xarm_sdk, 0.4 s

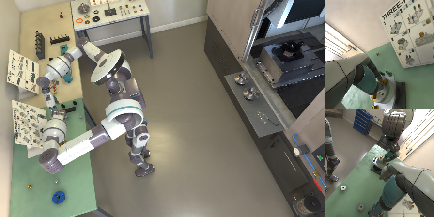R 543 -270 193, 0 0 -100, 8 100 0, 106, tips 21 -7 154, 30 117 157, 6 122 155. L 565 4 145, -5 15 -99, -81 -59 -5, 0, tips 22 -47 153, 24 -72 154, 9 -56 78. Base. Camera -76 993 1805, -11 -52 -84, -96 28 -5
right.set_servo_cartesian([543.2, -270.4, 193.4, 179.8, -0.1, 175.4])
right.set_gripper_position(755)
right.move_thumb(21.0, -6.8, 153.6)
right.move_index(29.8, 116.8, 157.1)
right.move_middle(5.7, 121.7, 154.9)
left.set_servo_cartesian([564.8, 4.4, 144.7, -177.3, 8.5, -53.7])
left.set_gripper_position(0)
left.move_thumb(22.2, -46.7, 152.8)
left.move_index(24.3, -72.0, 154.5)
left.move_middle(8.9, -56.2, 78.3)
base.move(0.0, 0.0, 0.0)

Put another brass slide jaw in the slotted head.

right.set_servo_cartesian([543.3, -270.0, 193.5, 179.9, -0.1, 175.4])
right.set_gripper_position(757)
right.move_thumb(21.1, -6.7, 153.7)
right.move_index(29.7, 121.9, 154.8)
right.move_middle(5.8, 121.9, 154.9)
left.set_servo_cartesian([568.6, 3.6, 143.8, -179.4, 7.8, -53.8])
left.set_gripper_position(4)
left.move_thumb(23.7, -55.8, 149.8)
left.move_index(25.6, -63.6, 152.0)
left.move_middle(8.9, -55.6, 78.9)
base.move(0.0, 0.2, 0.0)
